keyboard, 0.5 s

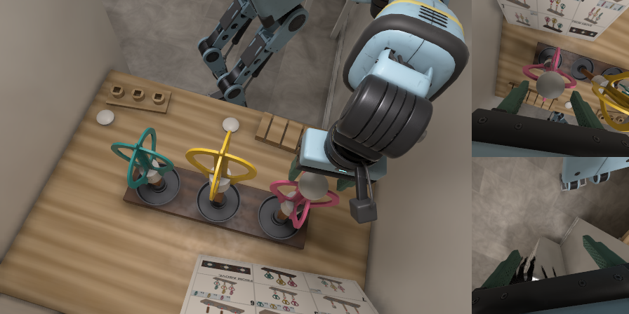R -296 434 1149, 0 100 0, 43 0 -90, 110. L 172 474 160, 0 100 0, -98 0 19, 74. Base. Camera 834, 6 92 38, 100 -7 0

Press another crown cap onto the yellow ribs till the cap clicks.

L> a37 f20 w83
